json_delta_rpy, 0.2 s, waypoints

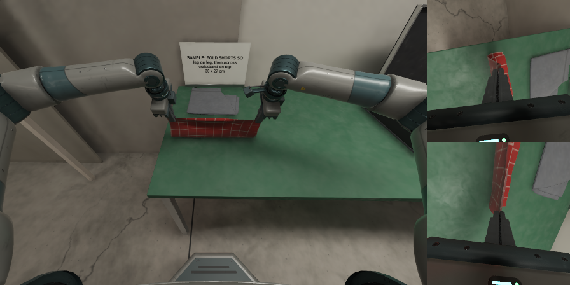R 656 -189 136, 34 0 -94, 94 -2 34, 2. L 664 176 138, 34 0 -94, 94 -2 34, 2. Base. Head 0 49. Camera 134 0 588, 66 0 -75, 0 -100 0

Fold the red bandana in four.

{"right": {"position": {"x": -24.9, "y": 0.0, "z": -23.3}, "rotation": {"roll": -0.5, "pitch": -4.4, "yaw": 0.0}, "grip": 0.00}, "left": {"position": {"x": -24.9, "y": 1.0, "z": -24.3}, "rotation": {"roll": 0.0, "pitch": -4.4, "yaw": 0.0}, "grip": 0.00}, "base": {"forward": 0.0, "left": 0.1, "turn_left": 0.0}}
